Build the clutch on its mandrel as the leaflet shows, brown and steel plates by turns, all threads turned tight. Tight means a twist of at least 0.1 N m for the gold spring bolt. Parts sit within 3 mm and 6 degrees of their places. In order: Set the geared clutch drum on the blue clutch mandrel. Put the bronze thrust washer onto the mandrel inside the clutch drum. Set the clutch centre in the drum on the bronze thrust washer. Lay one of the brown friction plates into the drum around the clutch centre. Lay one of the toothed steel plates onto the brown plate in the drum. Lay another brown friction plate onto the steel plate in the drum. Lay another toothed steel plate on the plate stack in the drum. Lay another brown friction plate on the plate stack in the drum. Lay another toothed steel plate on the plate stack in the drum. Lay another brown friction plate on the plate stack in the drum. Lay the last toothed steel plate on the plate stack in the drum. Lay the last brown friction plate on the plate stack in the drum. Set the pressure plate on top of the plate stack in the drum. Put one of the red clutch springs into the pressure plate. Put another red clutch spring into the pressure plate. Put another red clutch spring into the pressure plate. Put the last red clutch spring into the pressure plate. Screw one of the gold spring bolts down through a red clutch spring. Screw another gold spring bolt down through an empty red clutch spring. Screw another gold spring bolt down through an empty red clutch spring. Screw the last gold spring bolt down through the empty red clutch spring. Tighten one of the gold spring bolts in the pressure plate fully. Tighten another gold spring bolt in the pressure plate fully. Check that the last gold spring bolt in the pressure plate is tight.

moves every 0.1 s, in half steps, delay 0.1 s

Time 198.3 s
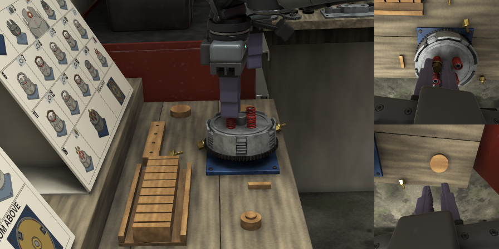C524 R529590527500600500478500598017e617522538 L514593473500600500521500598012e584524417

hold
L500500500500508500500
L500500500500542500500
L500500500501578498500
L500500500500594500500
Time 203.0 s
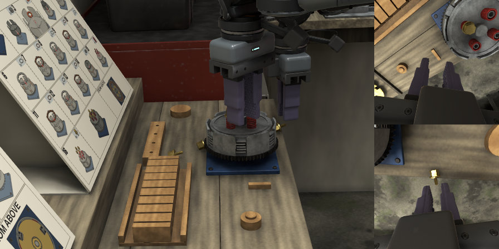C524 R544610506500600499480501598017e622521534 L518589453500600500571500570026e595525410

L514502431500464500503
L514502431500464500500
L516504432498464499500
L515504434498464499500
L512502437499466502500
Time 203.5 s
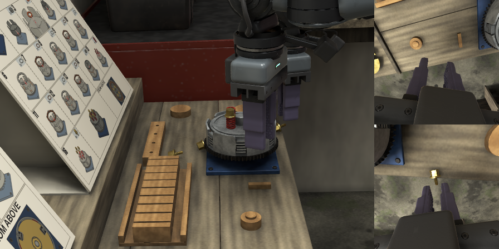C524 R544610506500600499480501598017e622521534 L523590434500600500542500591029e606523408

L507502460500478500500
L504502487
hold
hold
R501512498
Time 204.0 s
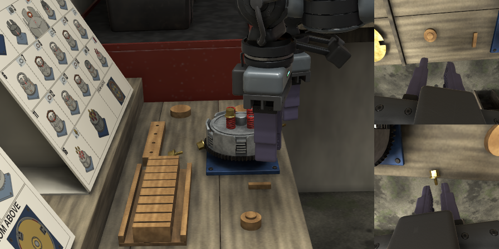C524 R544610506500600499480501598017e622521534 L524590427501600500530500596029e611522408

R500524500
R500528500
R499528502502500501500
R500516500
R501504498
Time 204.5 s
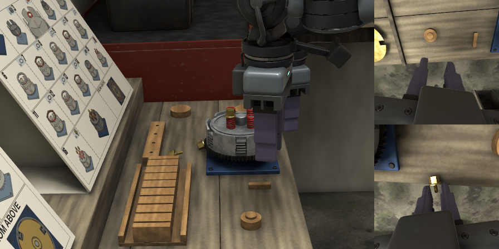C524 R544616506500600500480500598017e620521531 L524590427501600500530500595029e611522408

hold
R500500500500500500483
hold
hold
hold
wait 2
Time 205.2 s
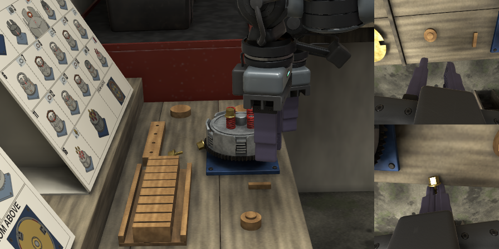C524 R544616505500600500480500598004e620521531 L524590427501600500530500595029e611522408

R500496500
R500476500
R500458500500492500500
R499470502500454500500
R500490500500412500500
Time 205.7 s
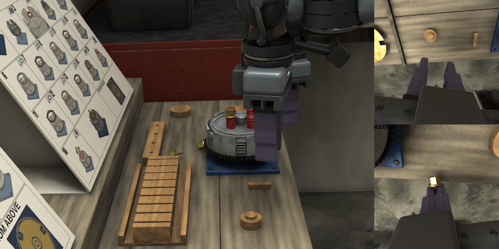C524 R544611505500600500477500597004e621521534 L524590427501600500530500595029e611522408

R499498502500394500500
R500500500498392499500
R500500500498392499500
R499498498500398500500
R490484491500424500500
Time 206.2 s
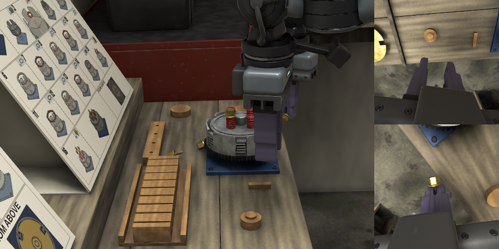C524 R544610505500600500407500537004e617521548 L524590427501600500530500595029e611522408

R482468482501452498500
R478460477500464500500
R476460476500466500500
R478462477500466500500
R478462477498466499500
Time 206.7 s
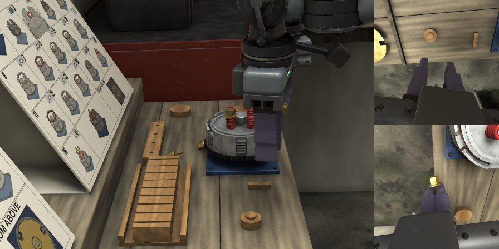C524 R540603502500600500401500489004e611522550 L524590427501600500530500595029e611522408

R478460477500466500500
R478460477500466500500
R478462477501466498500
R478462477501466498500
R476460476500464500500
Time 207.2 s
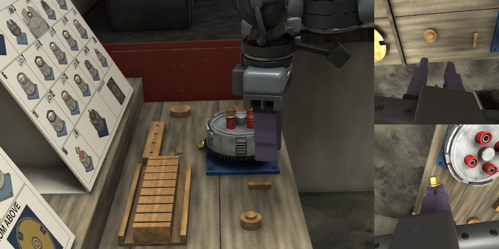C524 R533591495500600500411500454004e607524543 L524590427501600500530500595029e611522408

R478462477500466500500
R489472474500472500500
R497480474500478500500
R500490485500488500500
R500496494
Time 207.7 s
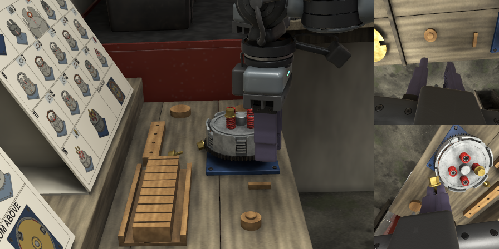C524 R529582488500600500428500430004e603525534 L524590427501600500530500595029e611522408

hold
hold
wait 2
L500500500500454500500
L500500500500412500500
L500504500496424499500
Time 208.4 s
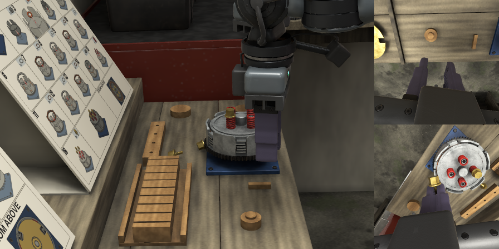C524 R529581487500600500429500429004e603525534 L524590427501600500516500599029e611522408

L500508500494452498500
L498508499494466498500
L500508500496468499500
L500510500496468499500
L500510500498468499497
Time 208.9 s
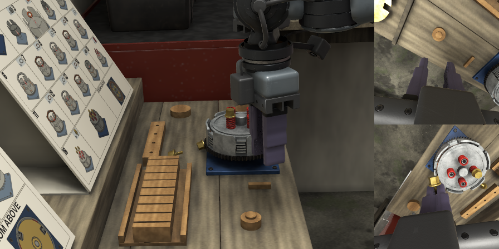C524 R529581487500600500429500429004e603525534 L524592427502600497465504594029e609523405

L500510500498468501500
L500508500499468502500
L500508500499468502500
L499510502499468502496
L500510500501468502500
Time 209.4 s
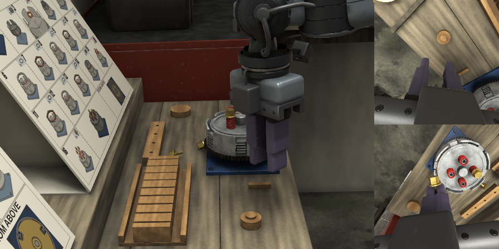C524 R529581487500600500429500429004e603524534 L524594427503600496440505580026e608523405

L500510500503468503500
L500510500503468503500
L501508502505470506500
L504504516510478515500
L506498531513486527500
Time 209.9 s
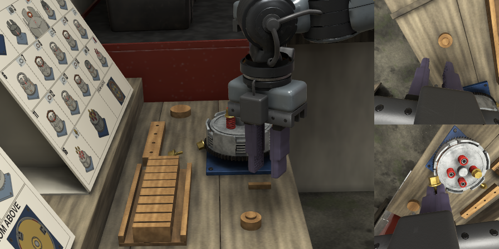C524 R529581487500600500429500429004e603525534 L524597427500600500417501556025e610523411

R502502501500498500500 L506496537512490531500
L504494537511492533500e564474546
L504494535511494533500e560470543
L506494535513496533500e555470527
L504492537513498533500e549474502
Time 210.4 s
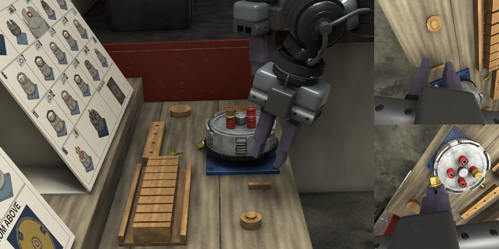C524 R529582487500600500430500429004e603525534 L525596436475596509415474546025e626516424

L504492535514498531500e543480481
L506492537516500532500e536482469
L508490538516502532500e533482474
L508490536516504532500
L506490535516504532500
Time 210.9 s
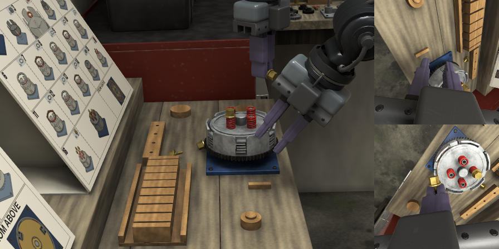C524 R529581487500600500430500429004e603524534 L527594447445581522429441539025e638510420

L507490533516504532500
L506490535516506532500
L509490534518508530500
L509488534518508530500
L509488534518508530500
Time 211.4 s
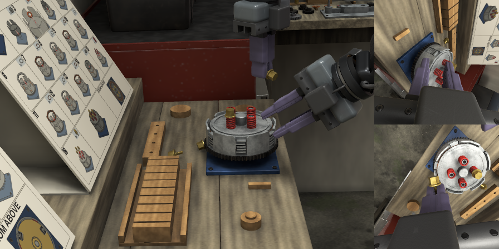C524 R529582487500600500430500429004e603525534 L529591457426556536452418531025e641508417

L508486536518510530500
L509486532519512528500
L508488529521512529500
L509488532521512527500
L509486532521512527500
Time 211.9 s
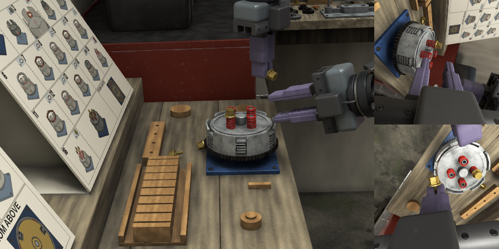C524 R529582487500600500430500429004e603525534 L532588466418526551480404518025e637512411

L510488530521512527500
L510488530522514525500
L510488528522514523500
L511488526524514524500
L512488529524516524500
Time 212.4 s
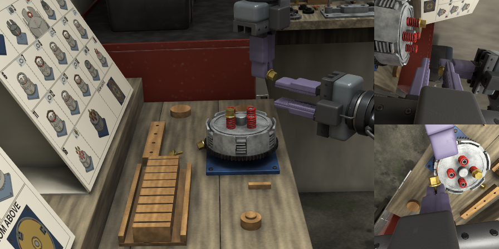C524 R529582487500600500430500429004e603525534 L535584474423494563506400498025e623518407

L511490526521514521500
L506494514513508512500
hold
hold
hold
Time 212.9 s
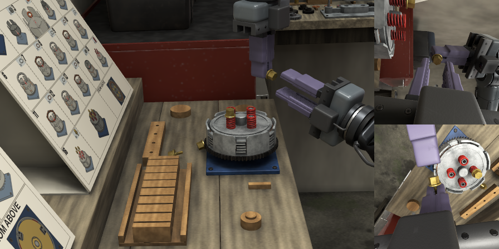C524 R529581487500600500430500429004e603525534 L537582479431473567519404481025e608523406

L489494509496498505500
L480490517491498508500
L477488520492498506500
L482492518
L491496510
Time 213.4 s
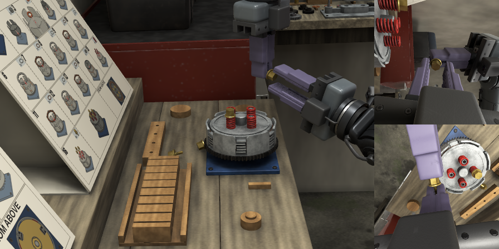C524 R529582487500600500430500429004e603525534 L533580482431473568523404486025e607523407

L495498503
hold
L500500500500500500475
hold
hold
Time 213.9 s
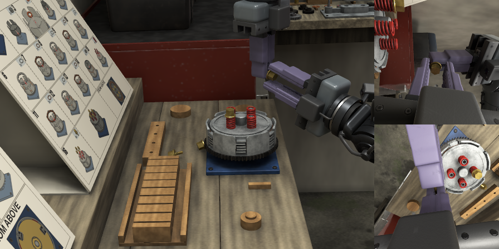C524 R529582487500600500430500429004e603525534 L532580484431474568523404486025e607523408

hold
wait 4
R500500500500500500510
hold
L500500500
hold
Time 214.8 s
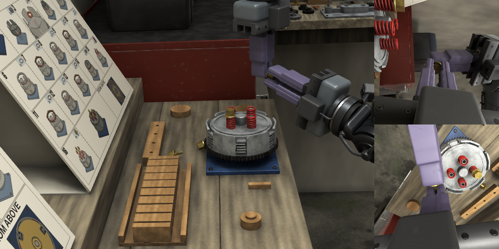C524 R529581487500600500430500429008e603525534 L532580483431474568523404486012e607523408

hold
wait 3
R486488513
R476480524500508500500
R482484518500548500500
R494494505500588500500 L498500499499498498500
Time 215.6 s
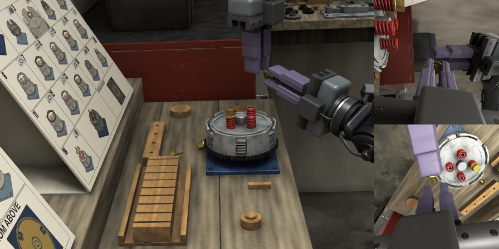C524 R527580489500600500429500429014e603524532 L532580483431474568523404486012e607523408

R499500502500606500500 L491502502496494486500
R499500502500608500500 L487506502491492474500
R502500501500608500500 L485506502489490467500
R501502502500604500500 L484506499487488465500
R500506521500576500500 L482506499487486467500
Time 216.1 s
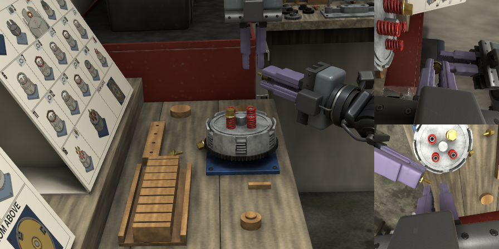C524 R526578490500600500402500519014e603524536 L529581484425489565508401493012e618520412

R501512538500546500500 L484506499489488467500
R505516547502534501500 L484506499489488466500
R505514547502532501500 L484508499487488465500
R505514547500532500500 L485508500487488467500e528480531
R505514547500532500500 L488506499489488467500e519488514
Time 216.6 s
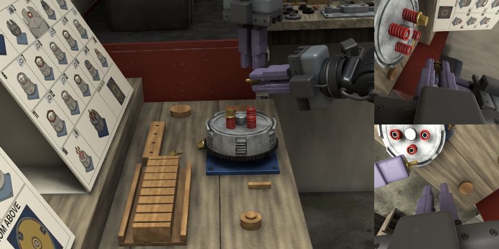C524 R526581500500600500423500564014e607524540 L525583484420523555475403503012e632514422

R505514545500532500500 L488506499489488467500e510494503
R503514547500532500500 L488504499489488467500e501500498
R503516547500532500500 L488504499489488467500e494502505
R504514543500530500500 L490504499489490467500e489504509
R505508526502518501500 L493502502494494479500e485508494
